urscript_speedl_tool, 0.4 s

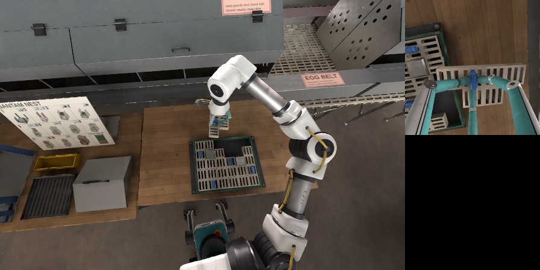R 67 620 306, 1 100 4, 58 -4 82, 14, tips 0 -10 200, 12 8 202, -14 9 200. Base. Camera 719, 0 93 36, 100 0 0

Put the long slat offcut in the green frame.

speedl(in_tool([-0.099, -0.028, -0.006, -0.14, -0.04, 1.19]), a=5)
rq_move(255)
set_thumb([0.000, 0.000, 0.000])
set_index([0.000, 0.000, 0.000])
set_middle([0.000, 0.000, 0.000])
set_base([0.000, 0.000, 0.000])
